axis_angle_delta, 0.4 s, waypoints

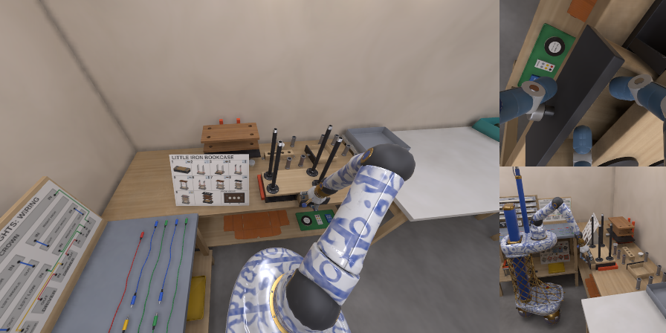R 497 -240 819, 33 -4 -94, 94 1 33, 51, tips 0 -33 147, 29 17 146, -29 17 147. Base. Head -6 46. Camera 21 143 1609, 69 -7 -72, -10 -100 0

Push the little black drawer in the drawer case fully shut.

position: -0.5 -0.1 1.5; rotation: 0.18 -0.98 0.03 13.0; gripper: 5.0; thumb: 0.0 0.0 0.0; index: 0.0 0.0 0.0; middle: 0.0 0.0 0.0
base: 0.0 0.0 0.0
